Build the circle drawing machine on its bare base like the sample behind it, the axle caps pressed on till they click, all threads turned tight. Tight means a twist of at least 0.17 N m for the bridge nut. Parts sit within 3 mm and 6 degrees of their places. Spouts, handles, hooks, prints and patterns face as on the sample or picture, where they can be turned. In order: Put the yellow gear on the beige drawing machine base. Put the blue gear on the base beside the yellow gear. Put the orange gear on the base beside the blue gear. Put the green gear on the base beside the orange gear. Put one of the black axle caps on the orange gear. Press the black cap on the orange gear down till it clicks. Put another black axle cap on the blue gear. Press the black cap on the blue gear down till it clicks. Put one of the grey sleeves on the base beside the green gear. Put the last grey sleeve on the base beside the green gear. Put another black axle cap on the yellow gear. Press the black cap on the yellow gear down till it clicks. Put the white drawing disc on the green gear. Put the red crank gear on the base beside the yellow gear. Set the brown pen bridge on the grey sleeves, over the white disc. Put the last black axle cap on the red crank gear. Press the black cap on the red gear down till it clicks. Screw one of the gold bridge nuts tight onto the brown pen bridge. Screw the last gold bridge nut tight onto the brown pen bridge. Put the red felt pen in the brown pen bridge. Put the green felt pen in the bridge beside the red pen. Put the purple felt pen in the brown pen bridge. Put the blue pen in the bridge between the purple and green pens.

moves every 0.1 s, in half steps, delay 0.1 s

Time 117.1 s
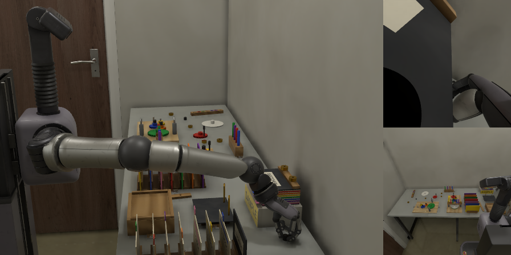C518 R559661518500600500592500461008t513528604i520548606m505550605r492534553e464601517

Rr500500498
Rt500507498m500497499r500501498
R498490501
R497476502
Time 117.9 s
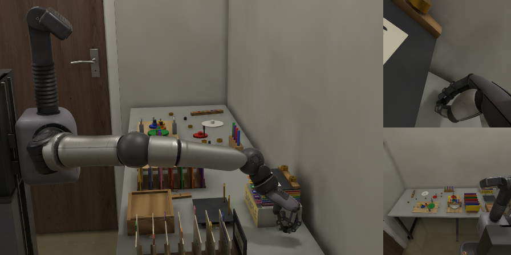C518 R559653518500600500592500461008t513528604i520548606m505550605r492535550e463599516

R498386501
R498384501
R497396502
R497414502
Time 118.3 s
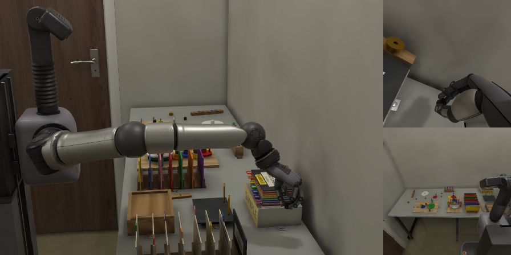C518 R559635518500600500592500461008t513528604i520548606m505550605r492535550e462593517

R497442502
R498468501
hold
hold
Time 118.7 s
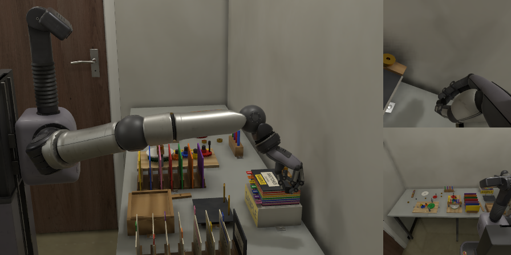C518 R559626518500600500592500461008t513528604i520548606m505550605r492535550e462589520

hold
hold
B500502500
B500506501
B501511502
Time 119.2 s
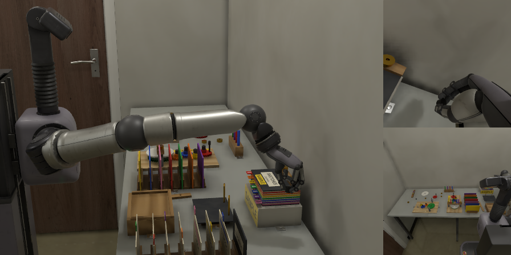C518 R559626518500600500592500461008t513528604i520548606m505550605r492535550e462589520

B501518503
R498496504 B501524504
B501531506
B502536507
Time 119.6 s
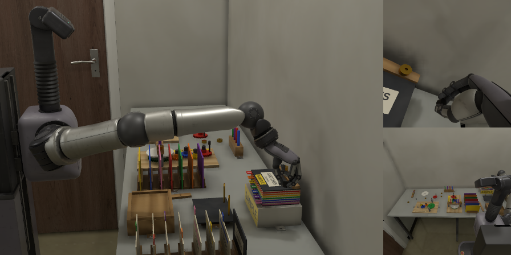C518 R559626528500600500592500462008t513528604i520548606m505550605r492535550e462589528

B502541507
B502546508
B502551509
B503556510
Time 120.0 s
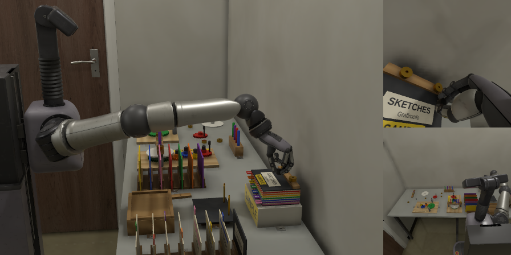C518 R558626550500600500593500464008t513528604i520548606m505550605r492535550e462589546

B503560511
B503564512
B503567512
B503570512
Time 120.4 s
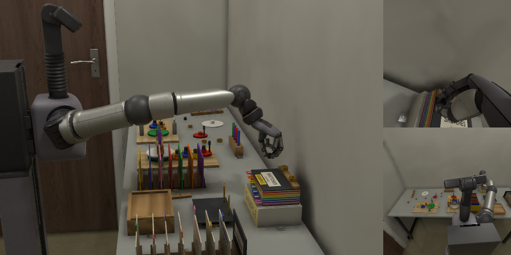C518 R557626582500600500594500467008t513528604i520548606m505550605r492535550e460589574

B503572513
B503574514
B503575514
B503576513
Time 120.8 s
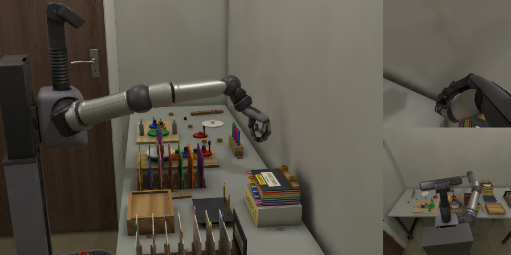C518 R554626619500600500596500470008t513528604i520548606m505550605r492535550e458589607

B503576513
B503576514
B503575514
B503574513
